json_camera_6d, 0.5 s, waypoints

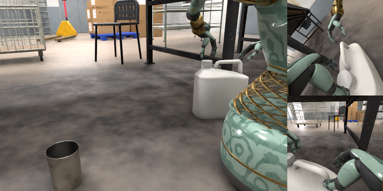R 469 -177 1003, -68 72 15, -14 -33 93, 42, tips 13 12 104, 17 66 105, 3 67 106. L 289 -183 974, 2 94 33, -81 21 -55, 60, tips 12 -3 105, 18 -75 106, 3 -75 105. Camera 457, -2 -94 -33
{"right": {"position": [0.469, -0.177, 1.003], "rotation": [-0.718, -0.616, -0.324, -0.141, -0.326, 0.935], "gripper": 0.042, "thumb": [0.013, 0.012, 0.104], "index": [0.017, 0.066, 0.105], "middle": [0.003, 0.067, 0.106]}, "left": {"position": [0.289, -0.183, 0.974], "rotation": [0.585, 0.259, -0.769, -0.811, 0.212, -0.546], "gripper": 0.060, "thumb": [0.012, -0.003, 0.105], "index": [0.018, -0.075, 0.106], "middle": [0.003, -0.075, 0.105]}}

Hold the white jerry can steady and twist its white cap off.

{"right": {"position": [0.457, -0.164, 1.003], "rotation": [-0.718, -0.620, -0.316, -0.131, -0.325, 0.937], "gripper": 0.036, "thumb": [0.013, 0.014, 0.104], "index": [0.017, 0.064, 0.105], "middle": [0.003, 0.065, 0.106]}, "left": {"position": [0.288, -0.168, 0.978], "rotation": [0.585, 0.258, -0.769, -0.811, 0.211, -0.546], "gripper": 0.055, "thumb": [0.012, -0.004, 0.105], "index": [0.018, -0.073, 0.106], "middle": [0.003, -0.073, 0.105]}}
